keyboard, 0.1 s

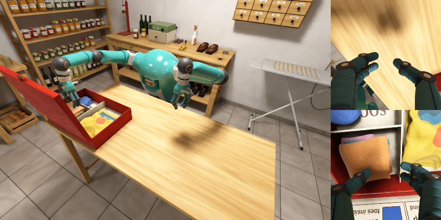R -528 577 744, -4 100 -9, 85 -1 -53, 56, tips 0 -37 146, 12 36 146, -12 36 147. L 105 520 682, 0 100 1, -87 1 -49, 28, tips 0 23 145, 12 -22 147, -12 -22 147. Base. Camera 714, 3 63 78, 100 -5 0

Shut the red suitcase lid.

R> d3 x1 L> x1
